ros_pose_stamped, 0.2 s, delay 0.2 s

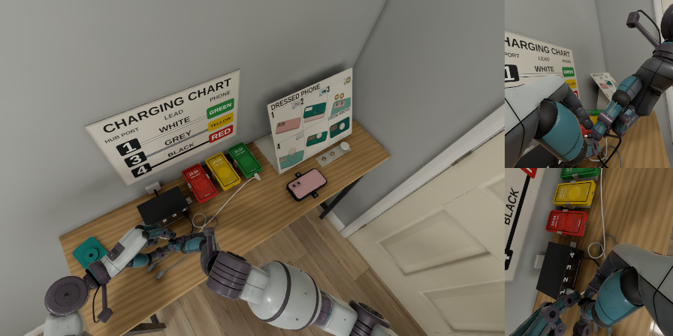R 725 25 134, 59 68 -43, 24 -66 -71, 0, tips 21 44 153, 24 72 155, 9 55 79. L 742 46 140, -8 -70 -71, -50 64 -58, 9, tips 21 -36 153, 24 -77 155, 9 -55 86. Base. Camera 476 12 926, 38 -35 -86, -56 -83 9
right_pose: {position: {x: 0.7248, y: 0.0253, z: 0.1336}, orientation: {x: -0.845, y: 0.022, z: -0.339, w: 0.412}}
right_gripper: {position: 0.0000}
right_thumb: {thumb_x: 0.0207, thumb_y: 0.0444, thumb_z: 0.1530}
right_index: {index_x: 0.0241, index_y: 0.0724, index_z: 0.1547}
right_middle: {middle_x: 0.0090, middle_y: 0.0553, middle_z: 0.0792}
left_pose: {position: {x: 0.7420, y: 0.0456, z: 0.1399}, orientation: {x: 0.227, y: -0.896, z: 0.357, w: 0.136}}
left_gripper: {position: 0.0093}
left_thumb: {thumb_x: 0.0215, thumb_y: -0.0360, thumb_z: 0.1534}
left_index: {index_x: 0.0238, index_y: -0.0767, index_z: 0.1548}
left_middle: {middle_x: 0.0089, middle_y: -0.0548, middle_z: 0.0860}
base: {forward: 0.0000, left: 0.0000, turn_left: 0.000}

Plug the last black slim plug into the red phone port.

right_pose: {position: {x: 0.7239, y: 0.0242, z: 0.1354}, orientation: {x: -0.847, y: 0.020, z: -0.339, w: 0.408}}
right_thumb: {thumb_x: 0.0223, thumb_y: 0.0566, thumb_z: 0.1493}
right_index: {index_x: 0.0258, index_y: 0.0604, index_z: 0.1509}
right_middle: {middle_x: 0.0090, middle_y: 0.0553, middle_z: 0.0791}
left_pose: {position: {x: 0.7441, y: 0.0632, z: 0.1573}, orientation: {x: 0.227, y: -0.896, z: 0.357, w: 0.136}}
left_gripper: {position: 0.0092}
left_thumb: {thumb_x: 0.0215, thumb_y: -0.0370, thumb_z: 0.1534}
left_index: {index_x: 0.0234, index_y: -0.0783, index_z: 0.1549}
left_middle: {middle_x: 0.0089, middle_y: -0.0548, middle_z: 0.0902}
base: {forward: 0.0000, left: 0.0001, turn_left: 0.000}
